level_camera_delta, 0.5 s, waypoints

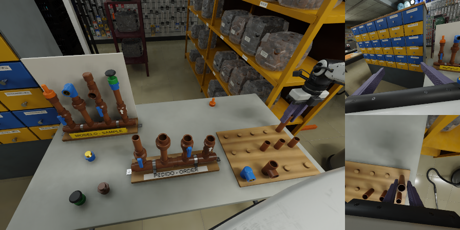R 542 511 480, 0 100 0, 99 0 14, 32. L -584 363 38, -57 21 79, 81 0 58, 128. Base. Head -24 45. Camera 606, 0 71 71, 100 0 0

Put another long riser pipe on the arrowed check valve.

R500492500500500500468 L500500500 B500500500 E501500
